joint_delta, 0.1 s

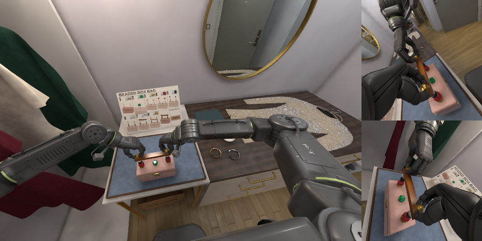R joints 72 38 -89 120 52 -56 43, 434 -2 1051, -6 6 -100, 68 73 0, 15, tips 13 26 104, 20 53 105, 5 54 104, -8 35 48, -18 34 43. L joints 63 56 -75 111 97 -58 -33, 431 132 1051, -9 -1 -100, -15 99 0, 15, tips 13 -26 104, 20 -53 105, 5 -53 104, -9 -35 48, -18 -35 43. Torso joints 866. Base. Camera 133 -13 1539, 70 -12 -71, -17 -98 0

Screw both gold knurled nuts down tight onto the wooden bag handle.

R467474522534379374709485t501509497i499494499m500495499r500500500l500500500 L512446508423586389296486t499490497i499507498m500505498r500500500l500501500 B500500500
